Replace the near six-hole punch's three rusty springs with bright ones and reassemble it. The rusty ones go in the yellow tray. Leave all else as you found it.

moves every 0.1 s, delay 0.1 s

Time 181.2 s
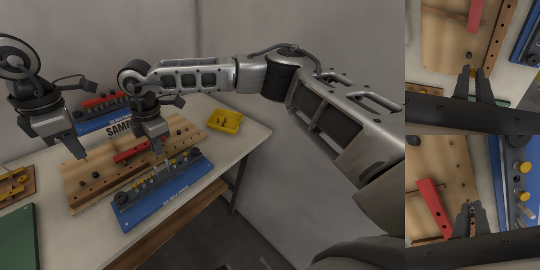C542 R470586328500600500564500423009e542528323 L428572313500600500564500423011e391505252

R530479484
R528484484
R522493488
R514501492
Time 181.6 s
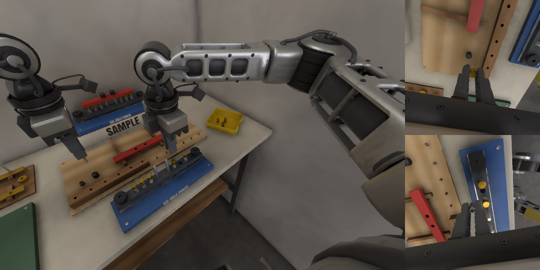C542 R482577321500600500564501423009e554524324 L428572313500600500564500423011e391505252

R507509496
R502515499
R500516500
R500513500
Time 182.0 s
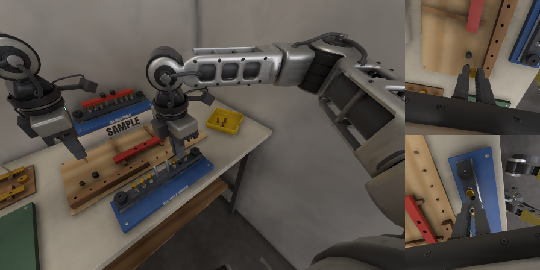C542 R486580319500600500564500423009e558526323 L428572313500600500564500423011e391505252

R500509500
R500507500
hold
hold
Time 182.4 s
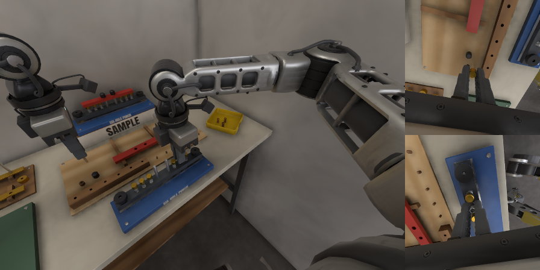C542 R486585319500600500564500423009e558528324 L428572313500600500564500423011e391505252

R500500500
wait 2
R500502500
R500503500
R500504500
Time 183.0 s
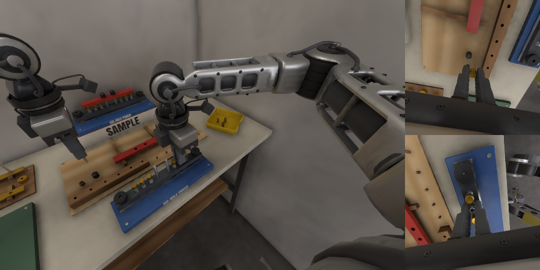C542 R486585319500600500564500423009e558528324 L428572313500600500564500423011e391505252

R500504500
R500504500
hold
R500501500
